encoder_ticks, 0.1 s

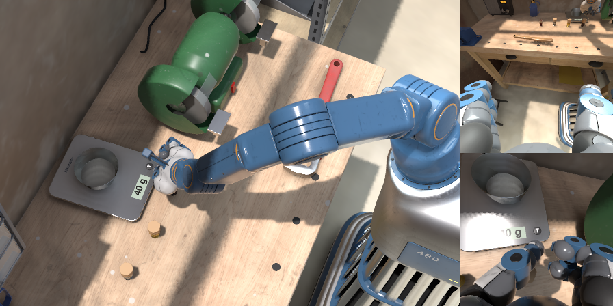R joints 18 46 -48 107 102 -16 32, 241 -646 74, -23 -60 -77, -97 11 21, 6, tips 0 -1 114, 15 28 95, -15 27 95. L joints 5 35 -7 108 59 51 -46, 492 81 213, 17 -82 -55, -98 -20 -1, 115, tips 0 72 116, 15 -71 117, -15 -71 117. Torso joints 279. Camera 889 -229 1590, -44 -17 -88, -40 91 2
2251,2568,1498,3266,3208,1861,2411,6,0,-1,114,15,28,95,-15,27,95,2104,2445,1966,3282,2714,2625,1526,115,0,72,116,15,-71,117,-15,-71,117,279

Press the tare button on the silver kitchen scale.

2289,2582,1506,3236,3210,1874,2396,7,0,-1,114,15,28,95,-15,28,95,2103,2445,1966,3282,2714,2625,1526,115,0,72,116,15,-71,117,-15,-71,117,279
